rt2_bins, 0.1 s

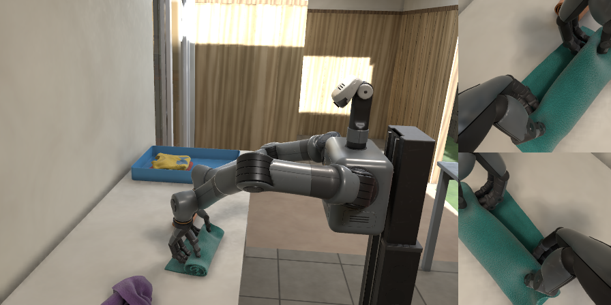R 558 -102 845, -51 4 -86, 84 21 -50, 18, tips 17 29 123, 25 64 125, 6 64 124, -14 63 121. L 567 68 845, -52 4 -85, -80 33 50, 21, tips 17 -27 124, 25 -65 125, 6 -65 125, -14 -64 121. Base. Camera 332 1263 1605, 9 -95 -30, -99 -11 3

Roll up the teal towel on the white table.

0 130 128 128 127 122 128 188 128 127 128 128 128 128 128 128 128 128 129 128 129 128 128 128 122 128 187 128 128 128 128 128 128 128 128 128 128 128 128 128 128 128
